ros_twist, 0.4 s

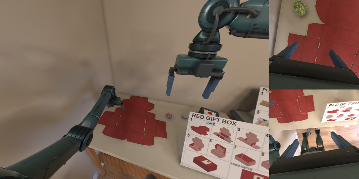R 397 -125 1225, 0 0 -100, 0 -100 0, 110. L 641 251 881, 25 -1 -97, -9 -100 -1, 110. Base. Camera 118 13 1396, 84 13 -52, 15 -99 0

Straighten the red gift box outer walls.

right_twist: {linear: {x: 0.010, y: 0.074, z: -0.035}, angular: {x: 0.33, y: 0.15, z: -0.21}}
right_gripper: {position: 0.110}
left_twist: {linear: {x: 0.000, y: 0.000, z: 0.000}, angular: {x: 0.00, y: 0.00, z: 0.00}}
left_gripper: {position: 0.110}
cmd_vel: {linear: {x: 0.000, y: 0.000}, angular: {z: 0.000}}
